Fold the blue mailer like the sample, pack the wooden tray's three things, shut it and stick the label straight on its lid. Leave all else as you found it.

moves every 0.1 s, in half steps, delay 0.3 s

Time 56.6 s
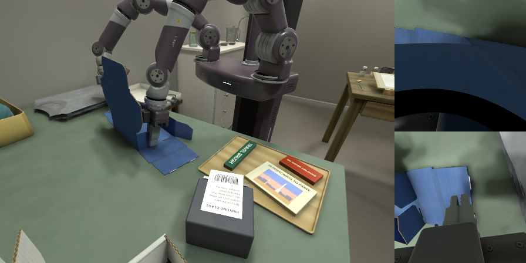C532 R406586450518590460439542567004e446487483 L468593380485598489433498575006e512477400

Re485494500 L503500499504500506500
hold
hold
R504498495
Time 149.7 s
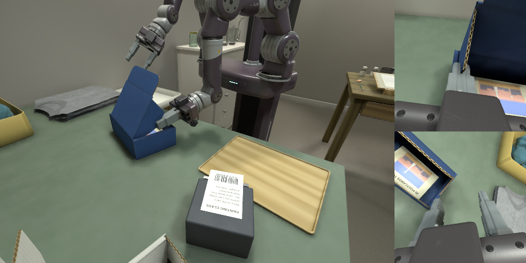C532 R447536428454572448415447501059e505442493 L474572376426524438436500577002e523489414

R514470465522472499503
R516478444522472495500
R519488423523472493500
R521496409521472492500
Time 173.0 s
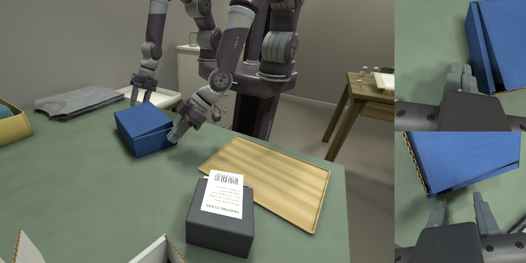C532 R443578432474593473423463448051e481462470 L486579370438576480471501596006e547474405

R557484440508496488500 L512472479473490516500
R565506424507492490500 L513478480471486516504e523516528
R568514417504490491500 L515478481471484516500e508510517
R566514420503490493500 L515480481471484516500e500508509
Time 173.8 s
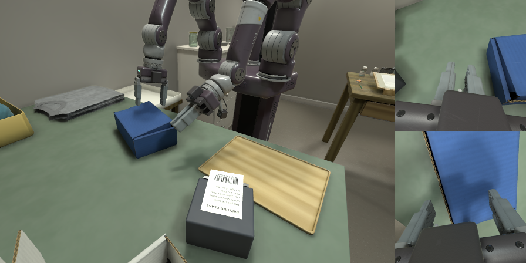C532 R464571409489598484420482443086e492463460 L492565361432550447455527585019e555474414

R506528505e495514491 L533502486471494482500e482504486
R504526506 L535504485470496480500e484508486
R503522503 L535504485470496478500e489510491
R503522503 L537504486473494477504e492512494
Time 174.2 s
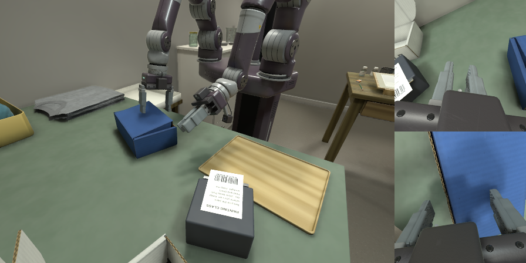C532 R467576407491598484420483442089e493465456 L498564357438541434452548574023e552475412

R501518503 L535504485474494475500e492510494
R499514502 L535504485475494473500
L537506486477494474500
R499506502 L538506484477492474500
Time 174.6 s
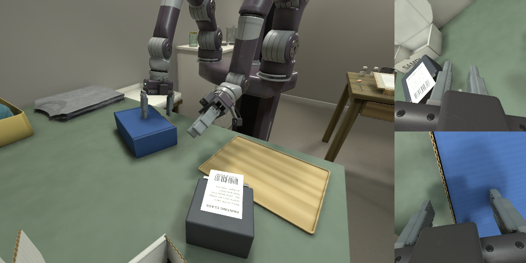C532 R468580407490598483420482442089e492467455 L505565354445537425459567562027e550477410

R499492502500500500500 L536504483477492472500
R499476502498500499500 L535504485477492472504
R491462505 L537504486480490471500
R481458513497500501486 L538502489480490471505
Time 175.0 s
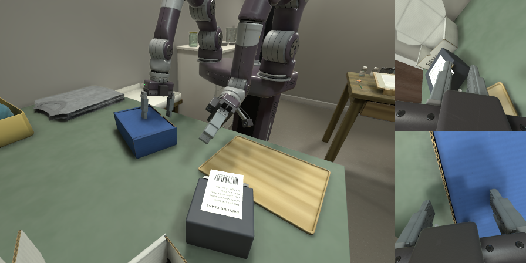C532 R467580407489598483420481443089e492468454 L513566350456533416472583547027e549479409

R461444520497500501500 L538502489481490469500
R444434523496500500473 L537506486483490470500
R429438527495498502500 L530512478487490475500
R423450529496498505500 L520520470489492480500
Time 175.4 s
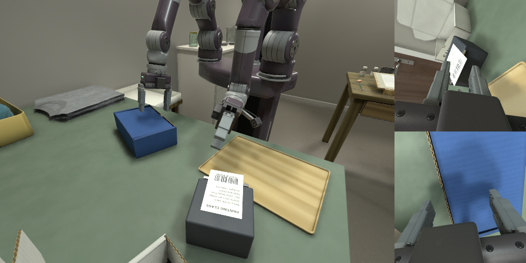C532 R464573409489598481420480443075e492464458 L521568347468528410489594533032e547483407

R434464525 L509524469494494489500
R454478519498500504500 L502524472
R478490510 L498514484498500499500
R494496504
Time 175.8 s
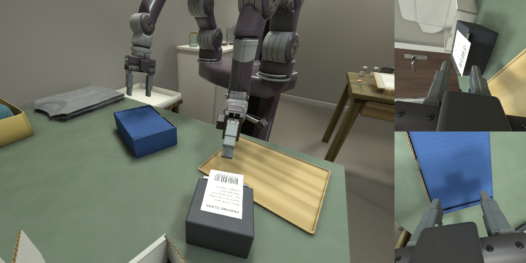C532 R449561414488597477421477443060e488458467 L526571341478524405504597524032e545488403

L501498503500500500500
hold
L500498500
L498504486
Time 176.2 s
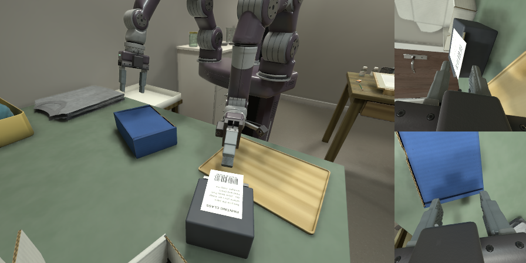C532 R445559415487596477422476443060e486458469 L526574338479524405505597523032e544492401

L493510471503498499500
L491512457
L490510454500500500500
L492506468
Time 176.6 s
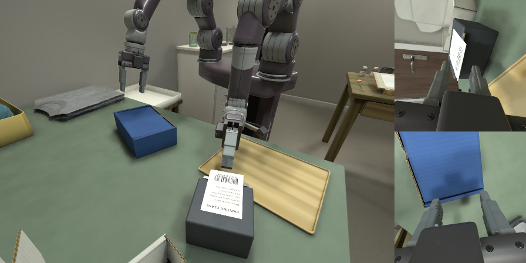C532 R445559415487596477422476443060e486458469 L525575336479524405505597523032e544492400

L498502486
hold
L502498501
L501498503500500500468
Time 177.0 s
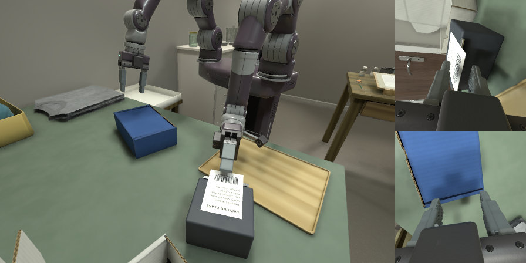C532 R445559415487596477422476443060e486458469 L523577328480525405505597524032e544495395

hold
hold
hold
hold
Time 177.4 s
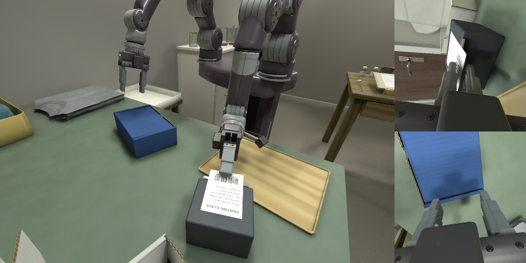C532 R445559415487596477422476443060e486458469 L523576327480523405505597523002e545495395

hold
L502510505
L505494518
L509476535504500500500
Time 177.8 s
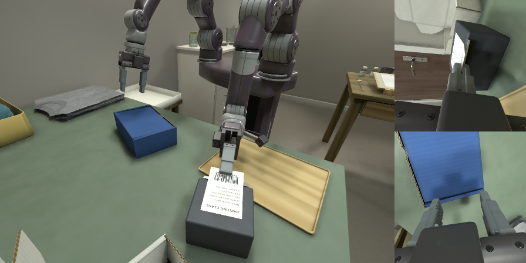C532 R445559416487596477422476443060e486458469 L523575327480522405505598521000e545495395

L513450554499500502500
L512434560493500501500
L511440553493500501500
L510454542493500501500
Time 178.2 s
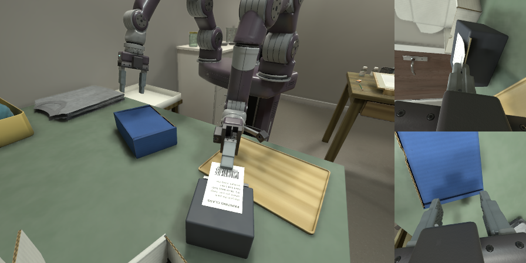C532 R445560415487596477422476443060e486458469 L524572331479523405505597523000e545492397

L505474522
hold
L501496503
hold
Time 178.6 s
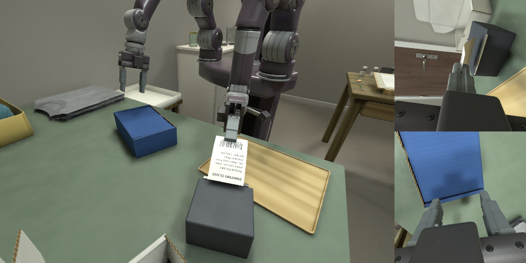C532 R445559415487596477422476443060e486458469 L526561342479518404504598518000e547483405

L500498504
L487498514499504502500
L470498528499510502500
L447498549500518500500
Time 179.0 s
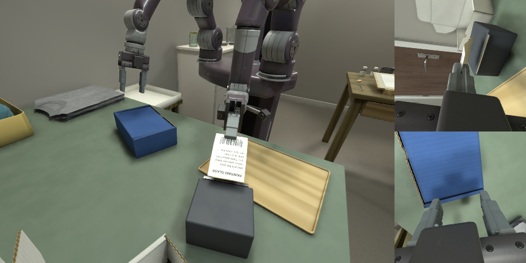C532 R445559415487596477422476443060e486458469 L526561342479518404504598518000e547482406

L429498565500524500500
L420498571500528500500
L416498574500530500500e481500542
L416498576500532500500e484500541
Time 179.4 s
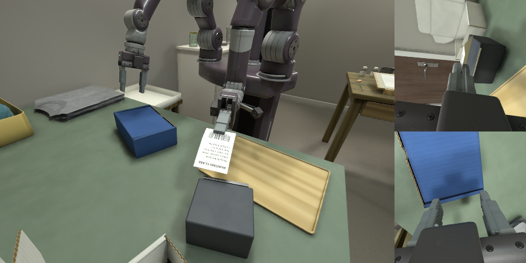C532 R445559415487596477422476443060e486458469 L518561349470518406505598517000e544482410

L417498577500532500500e483500538
L417496577500530500500e480500535
Re498498499 L415498578500530500500e482504536
L417498577500530500500
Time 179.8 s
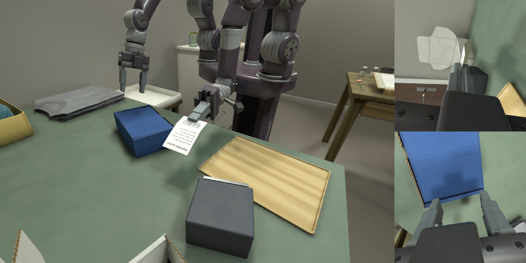C532 R445559415487596477422476443060e486458470 L500561365451518414509598515000e540482418

L419498578500528500500
L419498578500526500500
R500498500500500500468 L420500576502526501500
R499500493 L429504571502524501500
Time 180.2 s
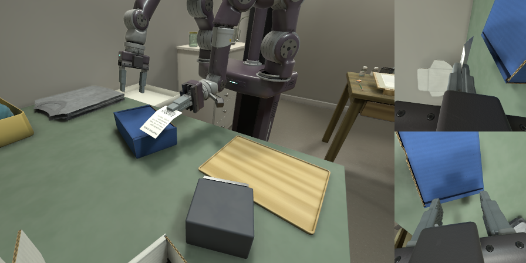C532 R445559415487596477422476443060e486458469 L483561381435518426512598513000e536483426

R499504482500500500460 L442510562500520500500
R499506469500500500479 L468524543500512500500
R496508461 L491536525500506500500
R498508466 L505544513
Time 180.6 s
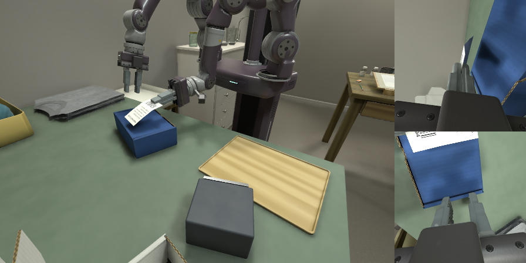C532 R444560414487596477422476443012e486459468 L465562397423518439514598511000e530485434

R500506470 L509544509
R509504460500502500500 L510536507
R516508446 L506524505
R520522445 L505512502
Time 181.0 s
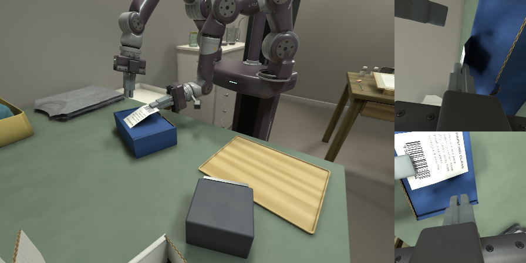C532 R443562406487597477422476443004e485463463 L465571401421518441514598511000e526493436

R518534455
R511546476 L502498501
R505552494
R504546502
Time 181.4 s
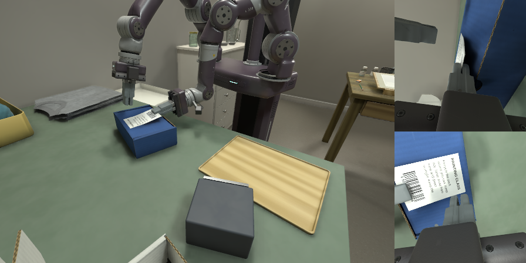C532 R446565396487597478421477444004e485468457 L466574401421518441514598511000e525496437

R502534501 L502498501500502500513
R502520501 L502496501
R501512503 L505496502500500500500
L518496513503498497500
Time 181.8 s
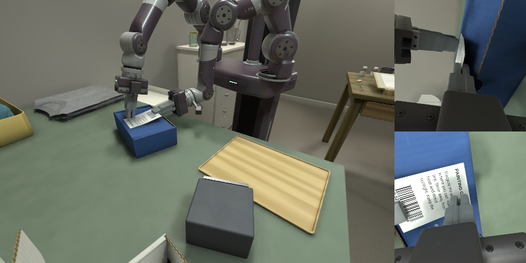C532 R447576394487597478421476444004e484475453 L466574402421518441514598511005e525496437

L531494523505500494500
L534490526508500488500
L530488522511500485500
L518490514509500489500
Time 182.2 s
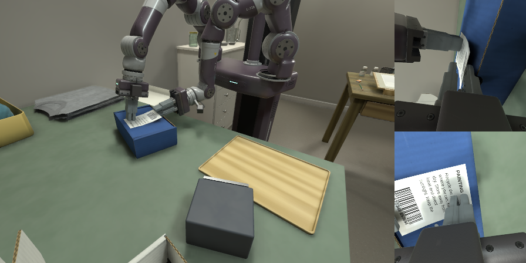C532 R447577394487597478421476444004e483476452 L469573404421521442516598513013e527493438

hold
hold
L500498500
R501502503 L503496499500500500503
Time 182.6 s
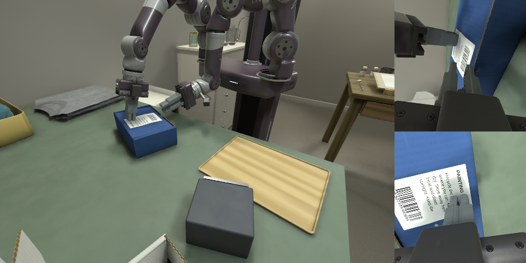C532 R447577394487597478421476444004e483476452 L473572407423530443524595518013e530487440

R503490503 L506492492503502499500
R510478507503500499527 L511484481507506494500
R529474513511500494500 L520472465515510491500
R548480519522502486518 L529464454520512489510
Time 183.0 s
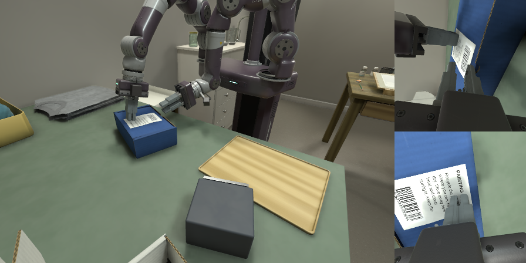C532 R447577394487597478421476444004e483476452 L473571407423530444524595518016e530486439

R558498522527502484500 L533462447522512490500
R558512522524500486500e508510488 L533462445524510491520e558436445
R539522515516500489500e507516484 L539464437521500492500e544440452
R516524507509500495500e500514491 L544468430519488493519e537450462
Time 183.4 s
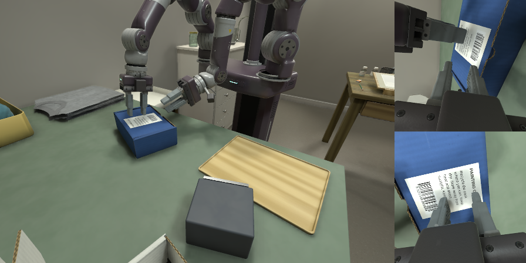C532 R454573397493599488419487442036e486473452 L477566399422541454532591527026e538476431

R503520503e497514492 L547474425513478495500e528462471
R499514502 L549476419511472496515
R499508502 L551476420510470498500
R501506503 L548478423508470497500
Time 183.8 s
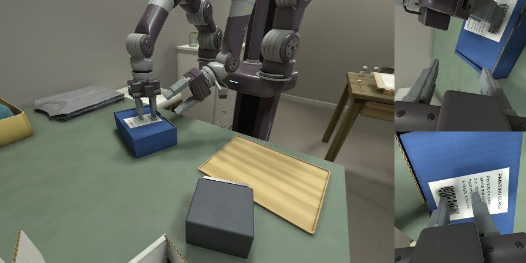C532 R461578400499600498419498442036e487476449 L486559384425552459535584542065e548464420

R501492503 L537482438505476498500
R500478504501500498507 L524486456503482499500
R494468513498500499500 L513492482503490499500
R490466528495500502508 L503494497500496500500
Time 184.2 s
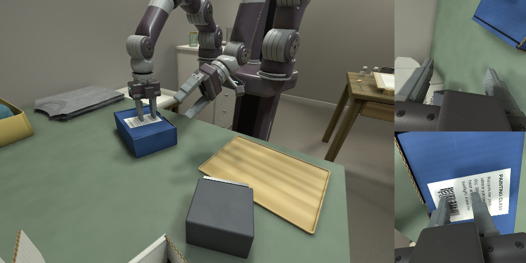C532 R461578400498600498419498442036e487477448 L496554368436557449527580554080e555458416

R483456547491500505500 L501498503
R477444562489500504510
R470438572489500504500
R466444577491498505511
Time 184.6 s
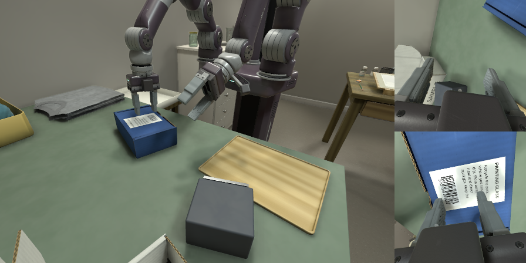C532 R458571405497600495419495442051e487470455 L499553363439558446524579557080e557457416

R461452581494498504500
R460458585494500504508
R462462586494500504500
R461462581496500505500
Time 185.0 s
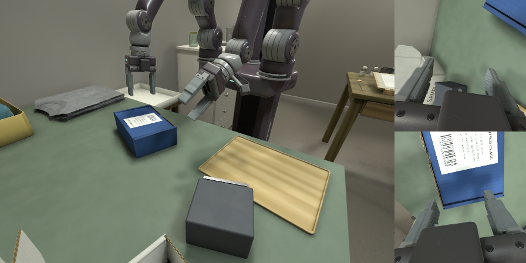C532 R452560418494599488420488442072e488459466 L499553363439557446524579556080e557457416

R471470566497500503500
R480480544
R490490522
hold
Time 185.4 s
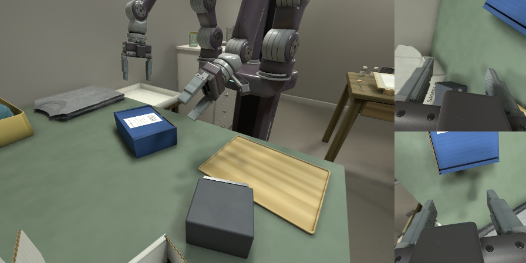C532 R444552437492598483420483442080e489451482 L499553364439557446524579556080e557457416

L502498501
hold
R501498503499500502500
hold
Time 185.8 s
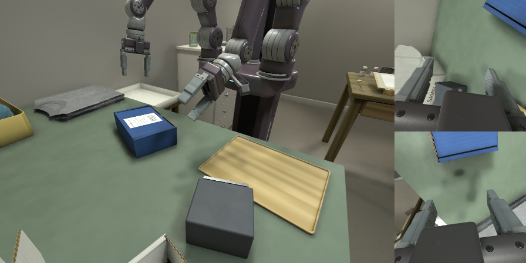C532 R442551439492598483420483442080e489450484 L498553363439558446524579556080e556457416

hold
hold
hold
R502498501
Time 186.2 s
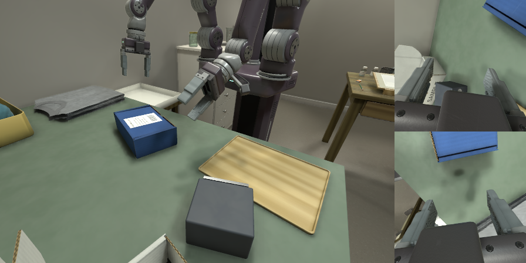C532 R442551439491598483420483442080e489450484 L499553364439557446524579556080e557457416

hold
hold
hold
hold
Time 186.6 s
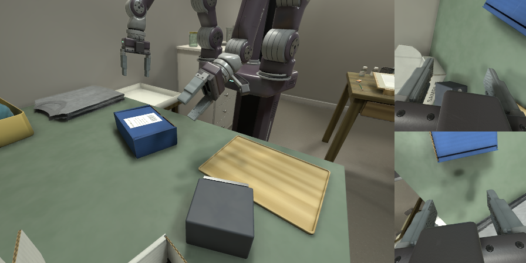C532 R442551439491598483420483442080e489450484 L498553364439557446524579556080e557457416

hold
hold
hold
hold
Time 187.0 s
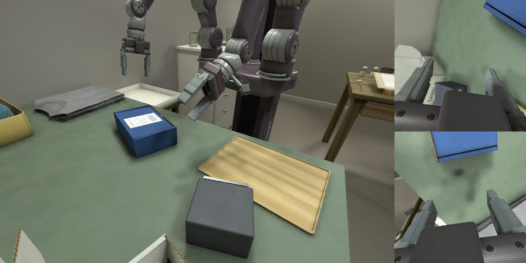C532 R442551439491598483420483442080e489450484 L499553364439557446524579556080e557457416

done
